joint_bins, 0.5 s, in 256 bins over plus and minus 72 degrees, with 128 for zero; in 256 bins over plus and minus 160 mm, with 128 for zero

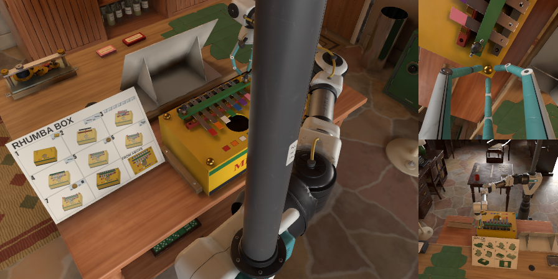R joints 92 65 -78 68 85 -99 11, 591 -625 940, -1 1 -100, 99 -14 -1, 32, tips 0 -23 200, 19 12 200, -19 11 200. Torso joints 299. Base. Camera -106 196 1759, 49 -44 -76, -66 -75 0

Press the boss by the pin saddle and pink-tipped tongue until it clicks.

128 128 128 128 128 128 128 23 128 135 128 123 124 129 134 124 128 128 128 128 128
